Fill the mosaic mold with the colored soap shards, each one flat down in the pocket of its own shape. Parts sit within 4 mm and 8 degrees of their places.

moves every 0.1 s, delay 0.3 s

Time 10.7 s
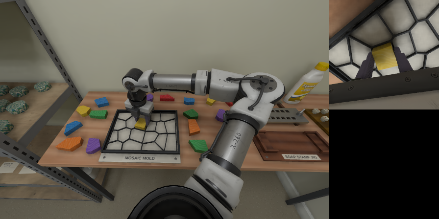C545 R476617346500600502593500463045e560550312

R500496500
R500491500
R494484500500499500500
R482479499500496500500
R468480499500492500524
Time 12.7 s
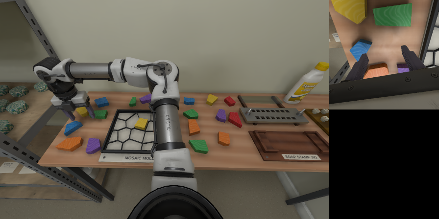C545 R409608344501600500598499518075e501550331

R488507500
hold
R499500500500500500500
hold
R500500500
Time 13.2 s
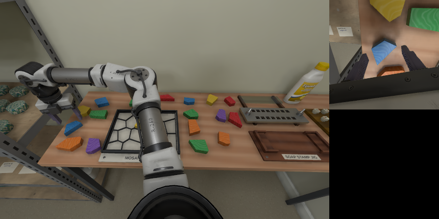C545 R396611343500600500596500528075e485554330

R501503500
R501507499
R501511498
R501515498
R501516499
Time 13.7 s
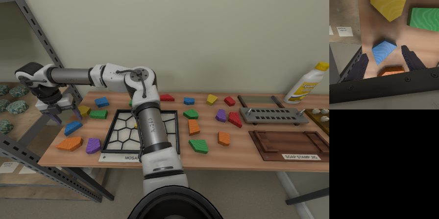C545 R396612343500600500596500528075e485555330

R501514500
R501510500
R500506500
R500503500
hold
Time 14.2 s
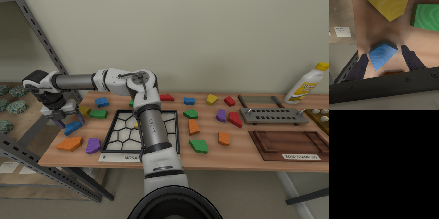C545 R396619343500600500596500528075e486558331

R500500500500500500485
hold
hold
hold
hold
hold
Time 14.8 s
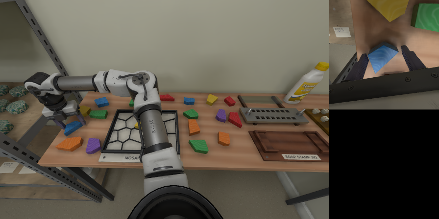C545 R396620343500600500596500528075e486559331

R500499500
R500494500
R501487499
R509479498500499500500
R520474496500497500500e520482500
R536478495500496500500
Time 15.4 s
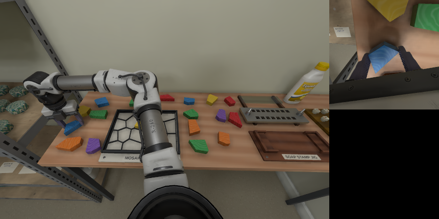C545 R396619343500600500596500528063e486558331

R547485492499494500500
R553492491499493499500
R554494491499493499500
R555496491499493499500
R555497491499493499500
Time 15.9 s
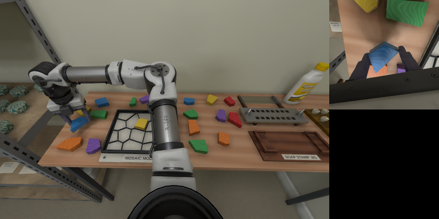C545 R409609340499600501594500533063e499552331

R555497491499493500500
R554498491500493500500
R554499490500493500500
R554500490499493499500
R554501491499493499500
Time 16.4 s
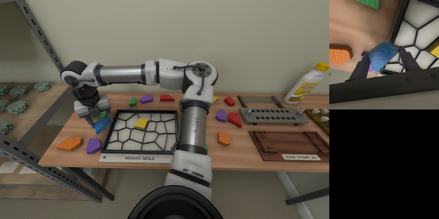C545 R439607335499600500589500546063e526550328

R555501491499493499500
R554501491500493500500
R554502491500493500500
R554504491499493500500
R553505492499493499500e543513460
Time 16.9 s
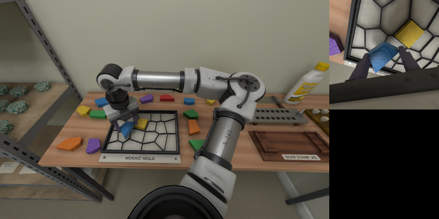C545 R467607331500600500582500557063e553552317

R549506492500494499500e538511459
R543507493500494499500
R531508495500496500500
R518509497500498500500
R507507499
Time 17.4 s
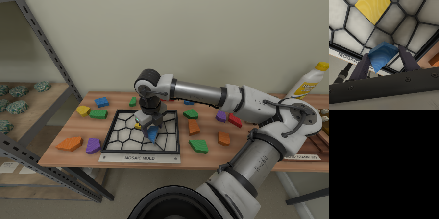C545 R493609326500600500575500566063e576559298

R502504500
R500502501
hold
hold
hold
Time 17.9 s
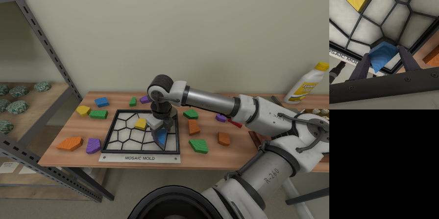C545 R500612325500600500573500568063e582563289

R500502500
R500505500501499501500
R499507501
R499508500
R500507500
R500506500
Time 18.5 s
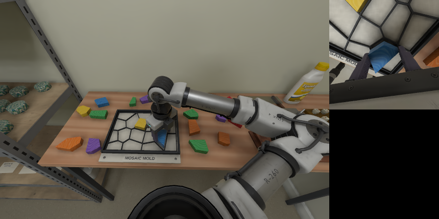C545 R500614325499600501573500569063e583564289

R500504500
R500504500
R500504500
R500504500
hold
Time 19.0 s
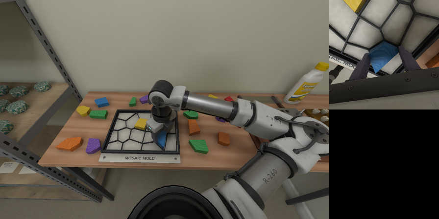C545 R500617325499600501573500569063e583565289

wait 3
R500501500500500500510
R500501500500500500505
hold
hold
R500500500
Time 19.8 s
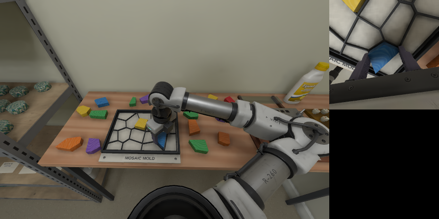C545 R500618326499600501573500569063e583566289

hold
R500496500
R500489500
R492482504500502500500
R476478511500506500500
R460480518500510500524
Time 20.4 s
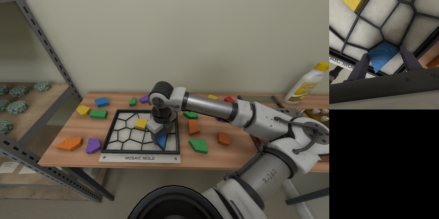C545 R500617325499600501573500569068e583566289

R448485523500513500500
R443490525500515500500
R440494526500515500500
R440496526500515500500
R439498527500515500500
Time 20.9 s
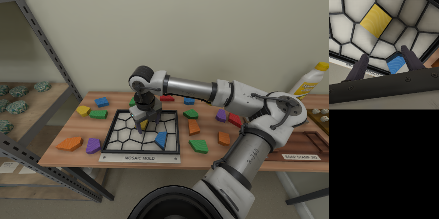C545 R483608333499600501582500557081e571558303

R440499527500515500500
R440500527500515500500
R440501527501516501500
R439503528501516501500
R442505527501515501500
